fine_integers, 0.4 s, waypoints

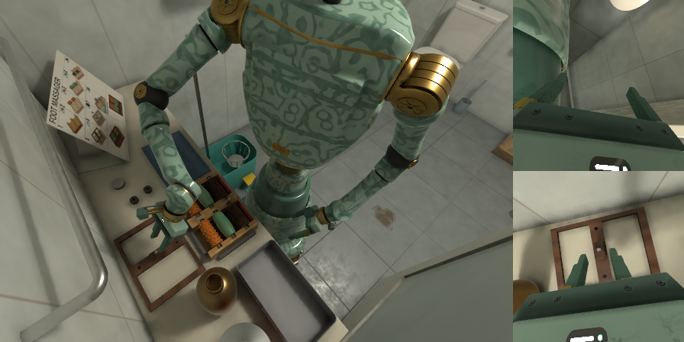R 542 -179 853, 54 -18 -82, -31 -95 0, 40. L 175 135 635, 46 -61 -64, 89 29 36, 110. Base. Camera 618 162 1606, -50 -25 -83, -53 85 6
54217,-17912,85342,28689,-4605,9002,4040,17538,13483,63489,14834,17320,-2360,11000,0,0,0

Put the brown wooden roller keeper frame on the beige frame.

55333,-17966,80419,28653,-4732,9014,4040,17537,13479,63489,14832,17318,-2362,11000,2,-3,0
